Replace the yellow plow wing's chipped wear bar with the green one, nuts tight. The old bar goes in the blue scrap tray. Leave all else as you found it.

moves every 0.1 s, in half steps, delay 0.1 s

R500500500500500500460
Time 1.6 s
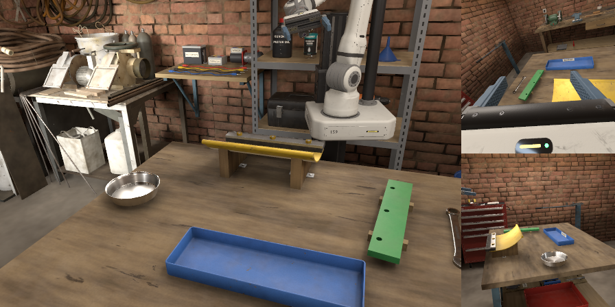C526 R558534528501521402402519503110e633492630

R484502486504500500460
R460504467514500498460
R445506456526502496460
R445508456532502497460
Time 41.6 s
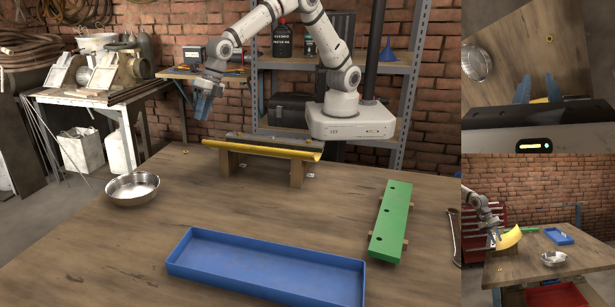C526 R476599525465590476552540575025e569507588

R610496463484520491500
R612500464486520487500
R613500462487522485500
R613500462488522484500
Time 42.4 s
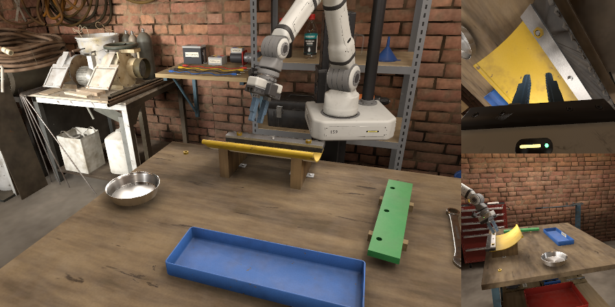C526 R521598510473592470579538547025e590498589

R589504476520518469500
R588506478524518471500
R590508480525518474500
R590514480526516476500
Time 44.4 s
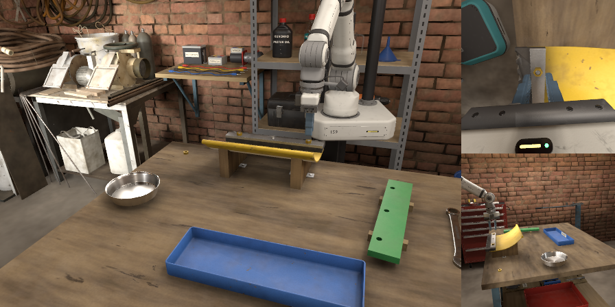C526 R557605502500600500452500412025e593503576

R500500500500568500500
R502498501500528500500
R500498500
hold
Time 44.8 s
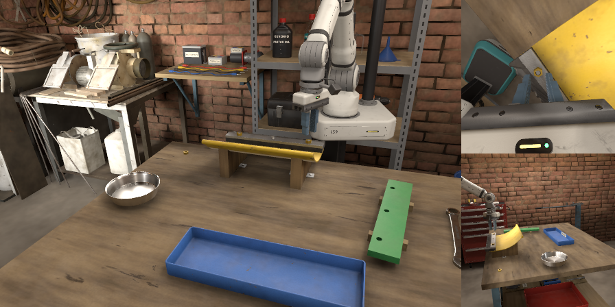C526 R557605502500600500421500439025e593503576

R500504500
R500518500
R502532501
R500536500
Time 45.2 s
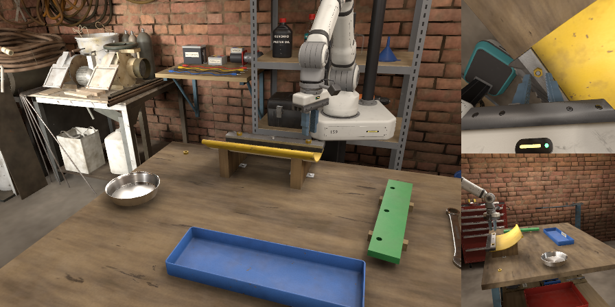C526 R557607502500600500421500439025e593504574

R500528500
R500516500
R500508500
hold
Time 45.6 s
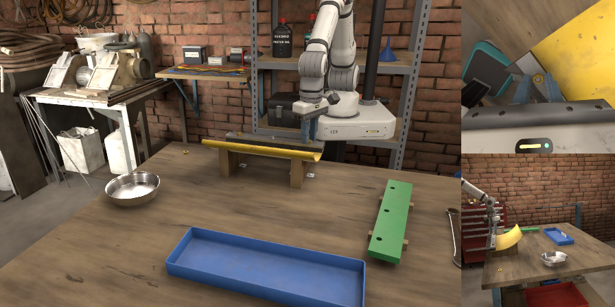C526 R557612502500600500421500438025e592505573

hold
R500500500500500500483
hold
hold
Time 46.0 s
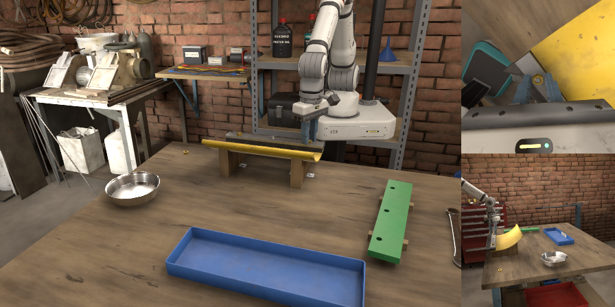C526 R557613502500600500421500438017e592505573

hold
hold
hold
R500500500500454500500
R500500500500408500500
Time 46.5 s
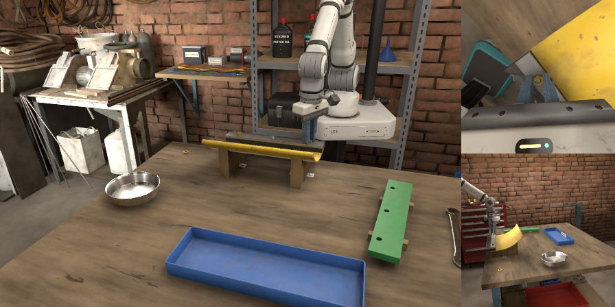C526 R557613502500600500428500431016e592505573

R500500500498384499500
R500498500498382499500
R500498500500382500500
R500498500500382500500
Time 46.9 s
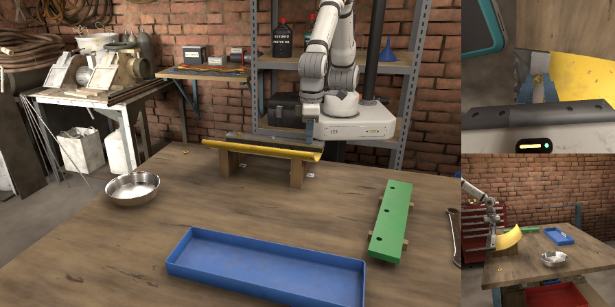C526 R557613502500600500503500400016e592505573

R500498500500382500500
R498498499500382500500
R499498497500382500500
R501498498500382500500
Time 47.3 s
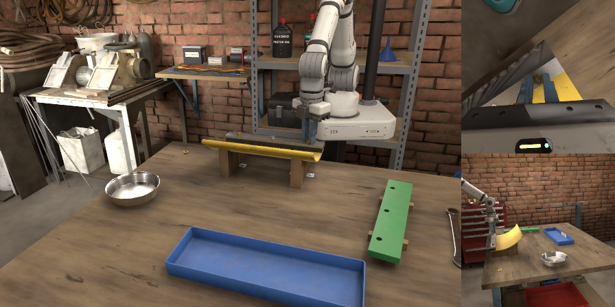C526 R557612502500600500576500435016e592505573

R501498498500384500500
R501498498498384499500
R501498498499382497500
R501498498501382498500
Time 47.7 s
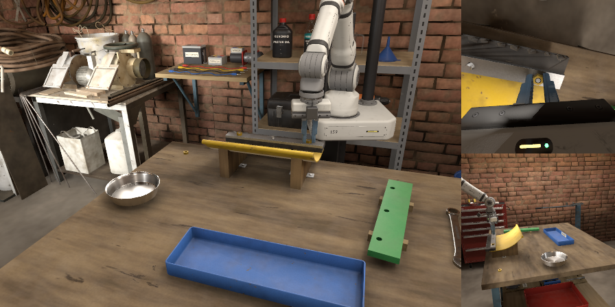C526 R557612502500600500599500512016e592505573

R501500498500382500500
R501500498500382500500
R501500498498382499500
R503500499498382499500
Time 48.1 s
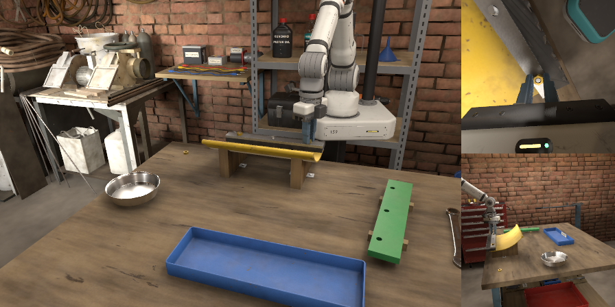C526 R556612502500600500557500582016e592505573

R503500499500382500500
R503500499500382500500
R503500499501384498500
R503500499501390498510
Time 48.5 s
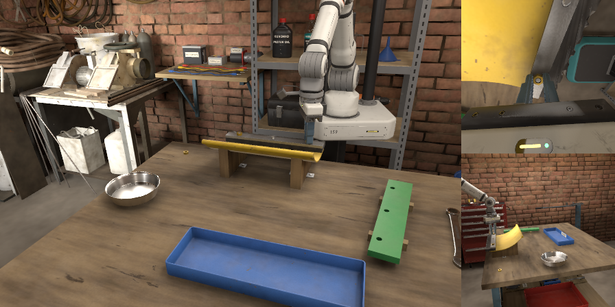C526 R556612502500600500478500597016e592505573

R503500499501428498509
hold
R500500500500496500500
R499498502500508500500
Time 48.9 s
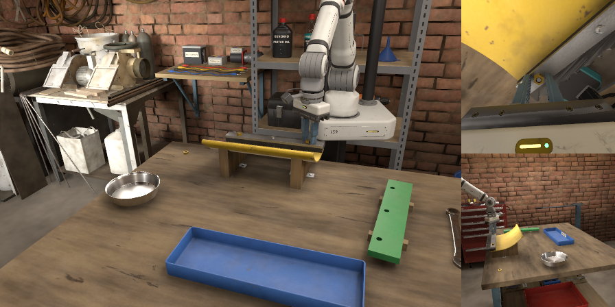C526 R557612501500600500448500586025e592505573

R499498502500544500500
R500500500500586500500
R500500500500608500500
R500500500500614500500
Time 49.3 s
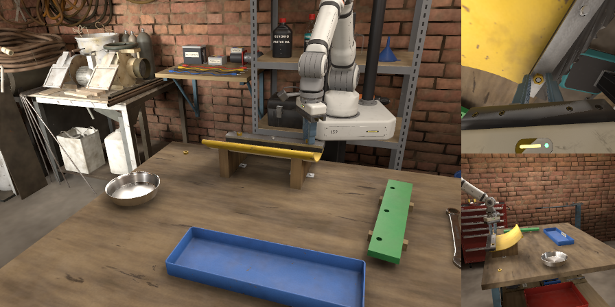C526 R557612501500600500495500600025e592505573

R500500500500614500500
R500500500500614500500
R502500501500612500500
R500500500500614500500
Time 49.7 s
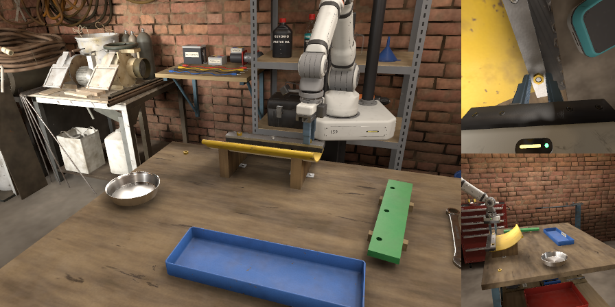C526 R557612501500600500569500572025e592505573

R500500500502614501500
R500500500502614501500
R500498500500612500500
R499498502500612500500
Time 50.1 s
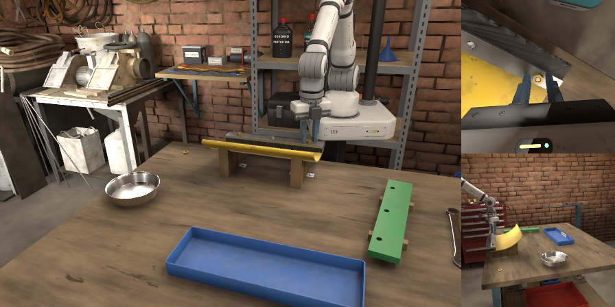C526 R557612501500600500600500500025e592505573

R499500502500614500500
R500500500500614500500
R500500500500614500500
R500498500500612500500
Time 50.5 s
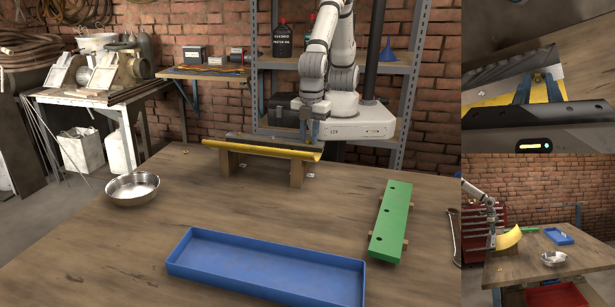C526 R557612502500600500569500428025e592505573

R500500500500612500500
R500500500500614500500
R502500501500614500500
R500500500502614501500
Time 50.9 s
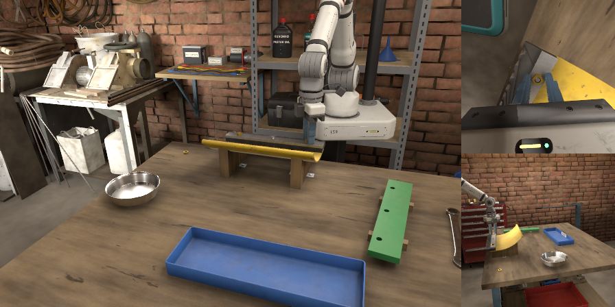C526 R557612502500600500496500400025e592505573

R500500500500612500500
R500500500500612500500
R500498500500614500500
R500498500500614500500
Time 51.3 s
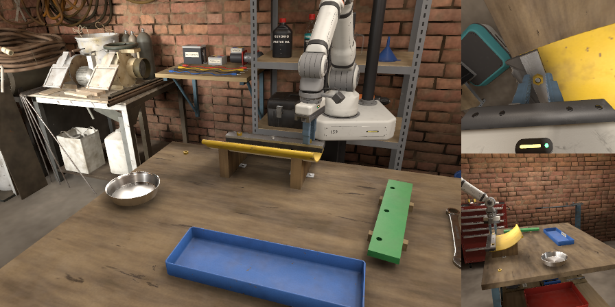C526 R557612502500600500425500433025e592505573

R500500500500614500500
R500500500500606500500
R500500500500568500500
R500500500500528500500
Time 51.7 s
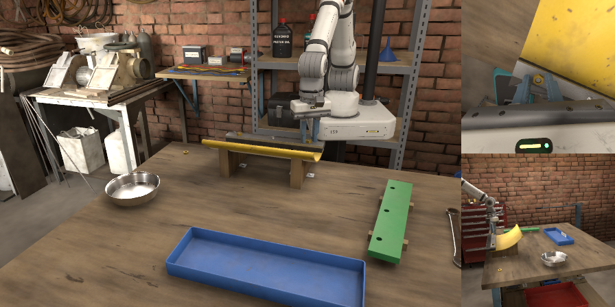C526 R557612501500600500400500496025e592505573

hold
R500500500500500500483
hold
hold
hold
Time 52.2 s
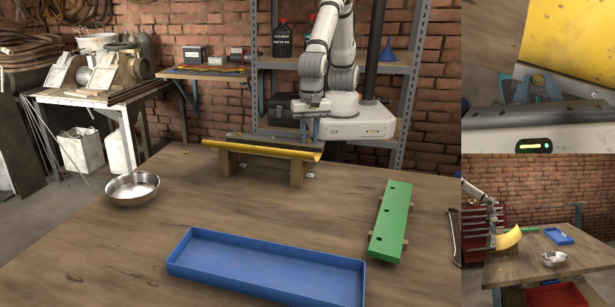C526 R557612501501600500400501498020e592505573

hold
hold
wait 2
R502498501500454500500
R502498501500406500500
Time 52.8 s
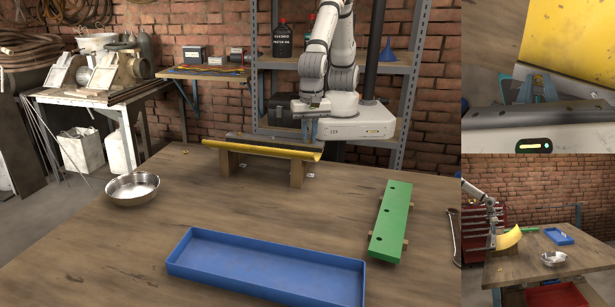C526 R557612501500600500400500496016e592505573

R502498501500384500500
R500498500500384500500
R500498500500382500500
R500498500500382500500
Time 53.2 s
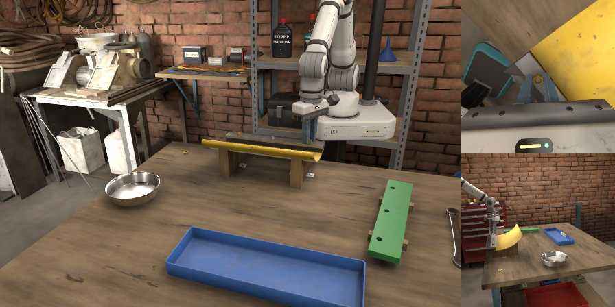C526 R557612501500600500434500425016e592505573

R500498500500382500500
R500498500500382500500
R498498499500382500500
R498498499500384500500
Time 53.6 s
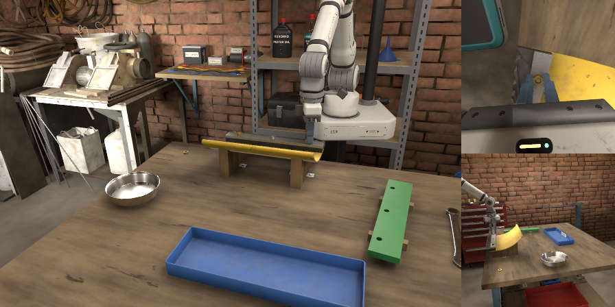C526 R557612502500600500512500401016e592505573

R498498499498384499500
R499498497498382499500
R499498497500382500500
R499498497500382500500
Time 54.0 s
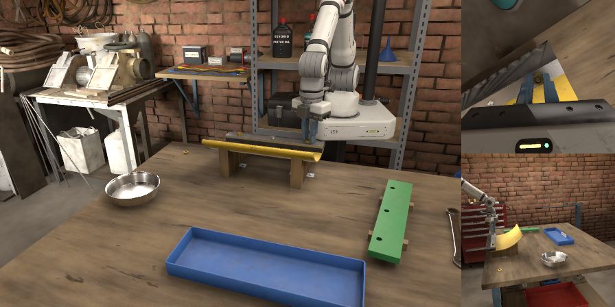C526 R557612502500600500581500442016e592505573

R499498497500382500500
R501498498500382500500
R502498496498382499500
R502498496499384497500
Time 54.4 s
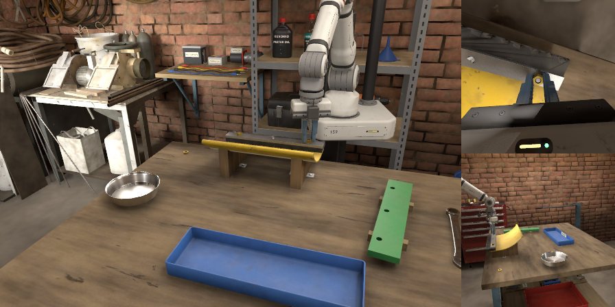C526 R557612502500600500598500521016e592505573

R502498496501384498500
R502498496500382500500
R503498497498382499500
R503498497498382499500
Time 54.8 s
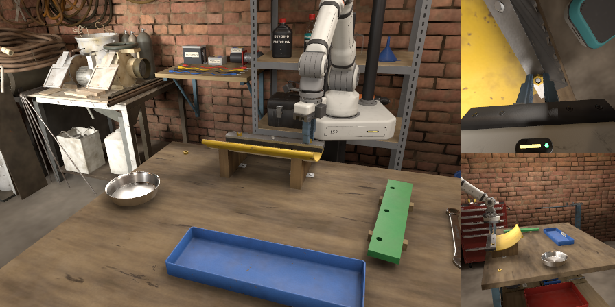C526 R556612502500600500550500587016e592505573

R503498499499382497500
R503498499499382497500
R503498499501382498500
R503498499500390500510
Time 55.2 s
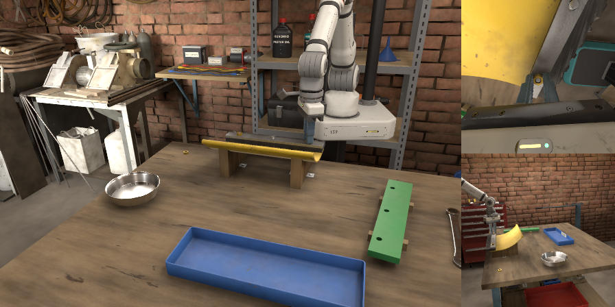C526 R556612502500600500469500595016e592505573

R503498499500430500509
R502498501500472500500
hold
R499500502500508500500
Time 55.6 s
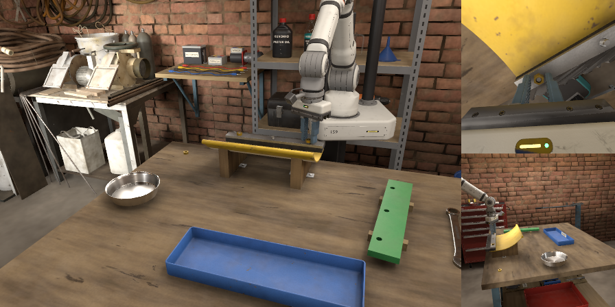C526 R557612501500600500433500574025e592505573

R500500500500546500500
R500500500500586500500
R500500500500608500500
R500500500500612500500
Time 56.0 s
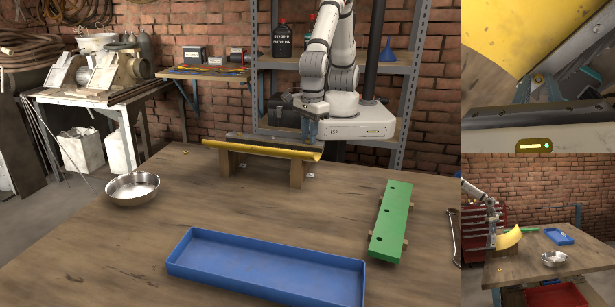C526 R557612501500600500467500594025e592505573

R500500500500614500500
R500500500500614500500
R502500501500614500500
R502500501500612500500
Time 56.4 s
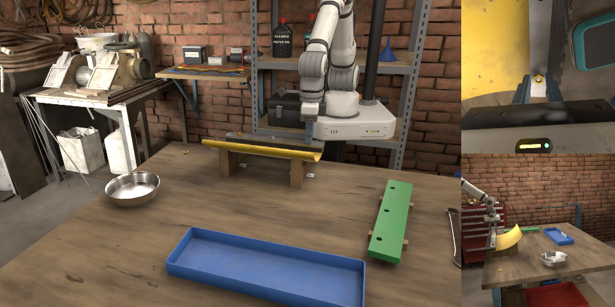C526 R557612501500600500545500589025e592505573

R500500500500612500500
R500500500500614500500
R500500500500614500500
R500498500500614500500
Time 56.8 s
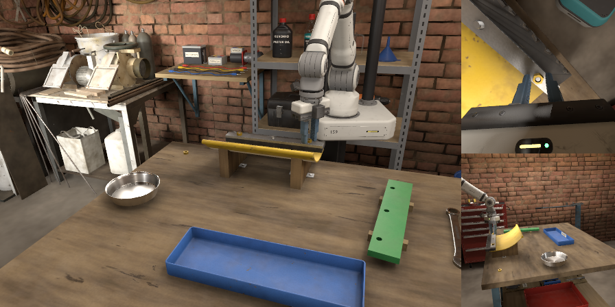C526 R557612501500600500596500529025e592505573

R500498500500612500500
R500500500500612500500
R500500500500614500500
R500500500500614500500
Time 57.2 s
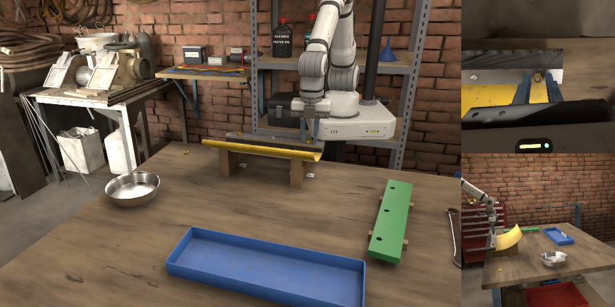C526 R557612501500600500587500451025e592505573

R500500500500614500500
R500500500500614500500
R500500500500612500500
R499498502500612500500
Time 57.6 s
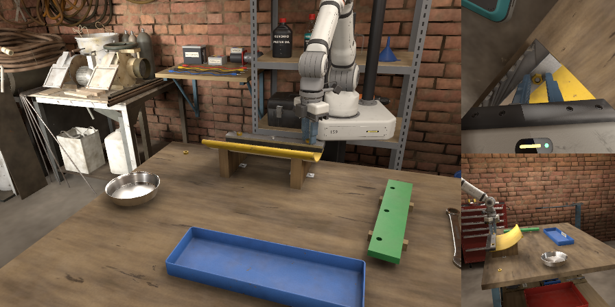C526 R557612501500600500525500403025e592505573

R499498502500614500500
R500500500500614500500
R500500500500614500500
R500500500500612500500
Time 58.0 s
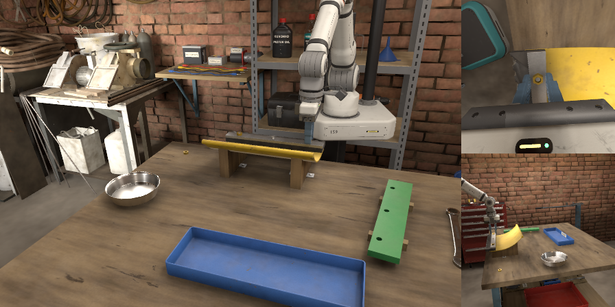C526 R557612501500600500448500415025e592505573

R500498500500612500500
R500500500500606500500
R500500500500570500500
R502500501500528500500
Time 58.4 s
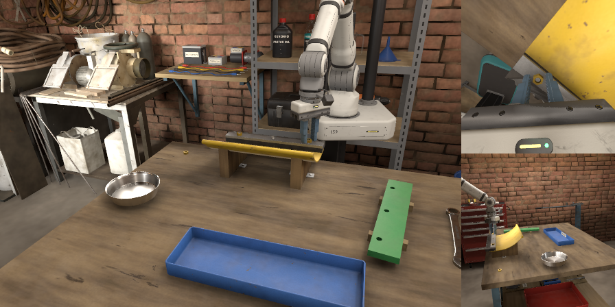C526 R557612501500600500403500474025e592505573

hold
R500500500500500500483
hold
hold
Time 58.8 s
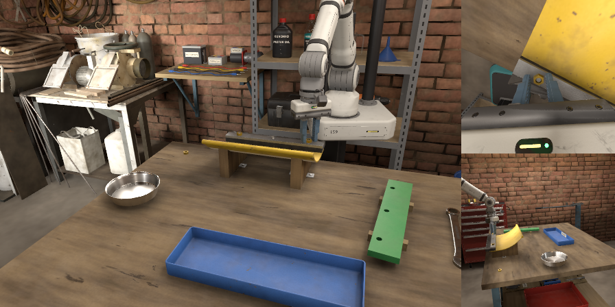C526 R557612501500600500402500479018e592505573

hold
hold
hold
R500500500500454500500
R500500500500406500500
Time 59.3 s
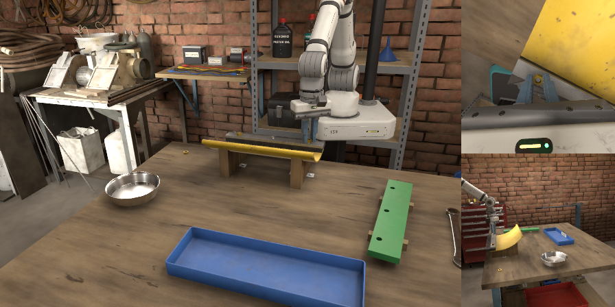C526 R557612501500600500403500477016e592505573

R500500500500384500500
R500500500500384500500
R500500500500382500500
R500500500500382500500
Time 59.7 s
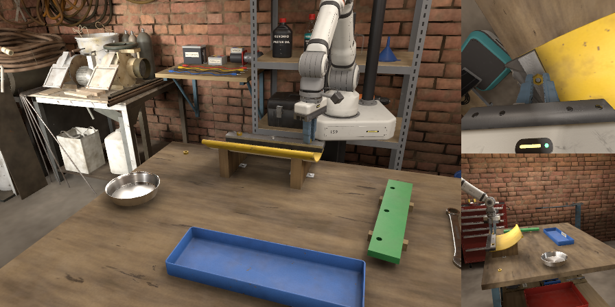C526 R557612502500600500449500414016e592505573

R500500500500382500500
R500500500500382500500
R500500500500382500500
R498500499501382498500
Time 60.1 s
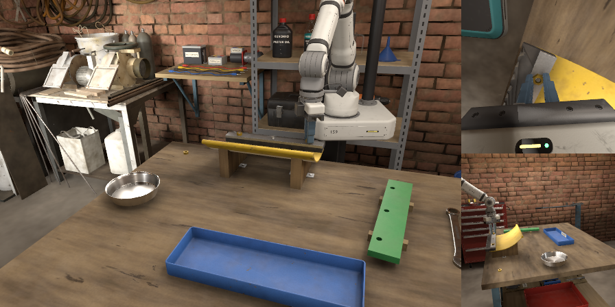C526 R557612502500600500530500405016e592505573

R499500497501384498500
R499500497500384500500
R501500498500382500500
R501500498498382499500
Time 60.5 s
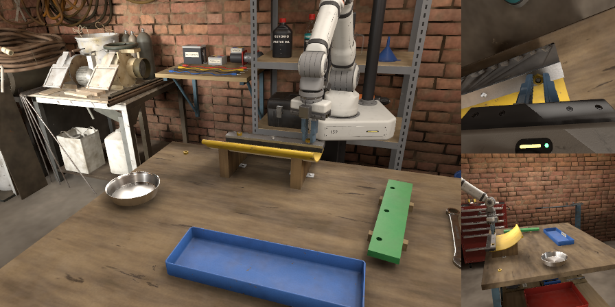C526 R557612502500600500591500458016e592505573

R501500498498382499500
R501500498498382499500
R501500498500382500500
R501500498500382500500
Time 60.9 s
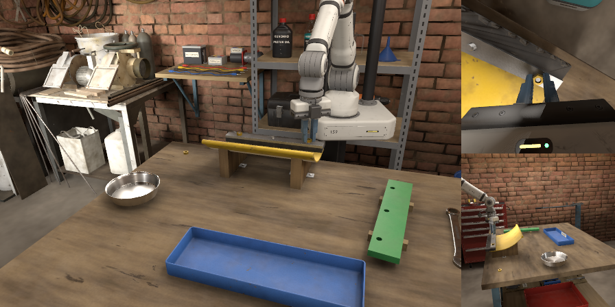C526 R557612502500600500592500539016e592505573

R501500498500382500500
R501500498498382499500
R503500499498382499500
R503500499500384500500
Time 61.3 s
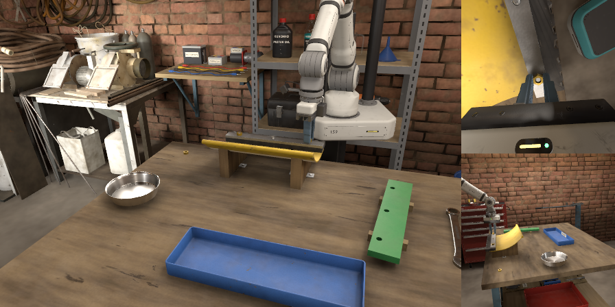C526 R556612502500600500532500595016e592505573

R503500499500384500500
R503500499501390498510
R503500499501428498509
hold
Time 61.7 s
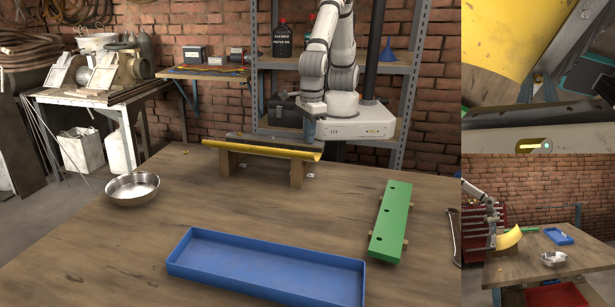C526 R556612502500600500456500590016e592505573

R502500501500494500500
R499498502500506500500
R500498500500546500500
R500500500500588500500
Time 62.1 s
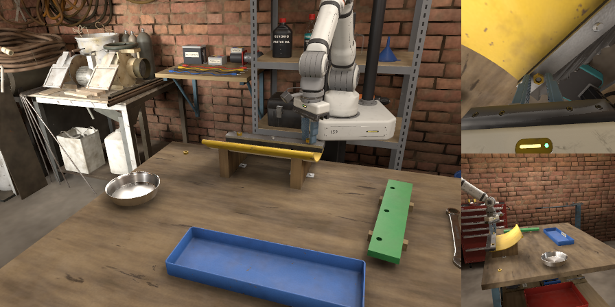C526 R557612502500600500455500589025e592505573

R500500500500608500500
R500500500500612500500
R500500500500614500500
R500500500500614500500
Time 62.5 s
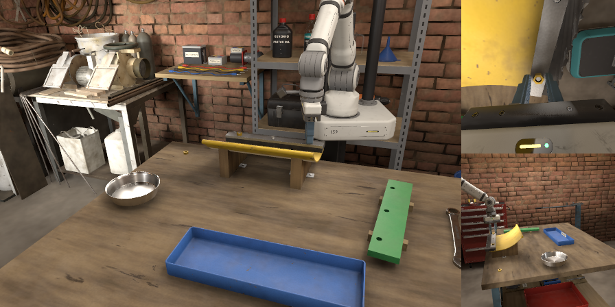C526 R557612501500600500529500596025e592505573

R500500500500614500500
R500498500500612500500
R499500502502612501500
R499500502502614501500
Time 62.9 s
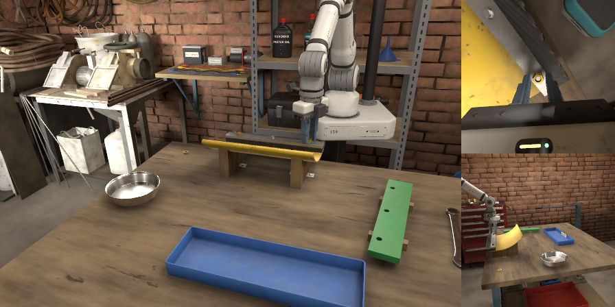C526 R557612501500600500589500546025e592505573

R500500500500614500500
R500498500500614500500
R500498500500614500500
R500500500500612500500
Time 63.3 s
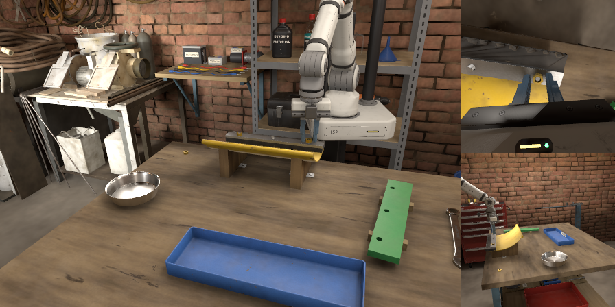C526 R557611502500600500594500467025e592505573

R502500501500612500500
R502500501500614500500
R500500500500614500500
R500500500500614500500
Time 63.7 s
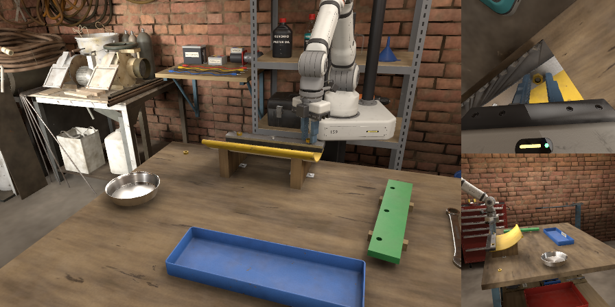C526 R557612502500600500542500409025e592505573

R500500500500612500500
R500500500500612500500
R500500500500614500500
R500500500500614500500
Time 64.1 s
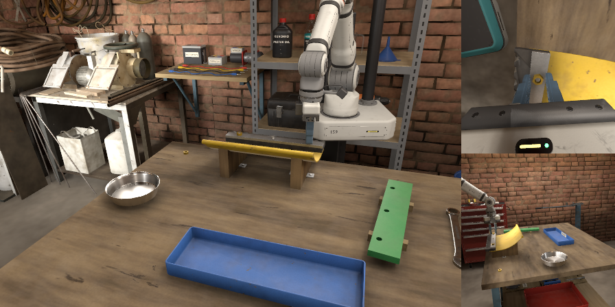C526 R557612501500600500464500407025e592505573

R500498500500614500500
R500498500502612501500
R500500500502612501500
R500500500500606500500
